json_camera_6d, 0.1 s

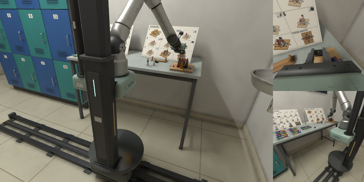R 379 -326 1258, 56 22 80, 74 31 -60, 27. Base. Camera 1141, 2 -90 -44
{"arm": {"position": [0.379, -0.326, 1.258], "rotation": [0.377, -0.926, -0.011, 0.740, 0.309, -0.598], "gripper": 0.027}, "base": [0.000, 0.000, 0.000]}

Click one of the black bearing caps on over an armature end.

{"arm": {"position": [0.395, -0.318, 1.258], "rotation": [0.294, -0.954, 0.054, 0.861, 0.240, -0.448], "gripper": 0.000}, "base": [0.000, 0.000, 0.000]}
